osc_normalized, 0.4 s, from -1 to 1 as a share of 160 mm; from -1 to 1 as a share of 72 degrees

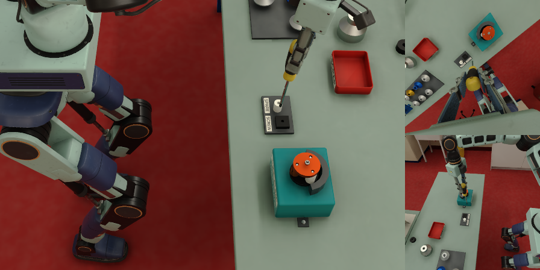R 527 -144 1060, -11 4 -99, -42 -91 1, 31. Base. Camera 337 -857 1891, 1 54 -84, 100 0 1

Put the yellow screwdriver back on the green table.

[-0.121, 0.578, -0.114, 0.023, 0.058, 0.160, 1.00, 0.000, 0.000, 0.000]
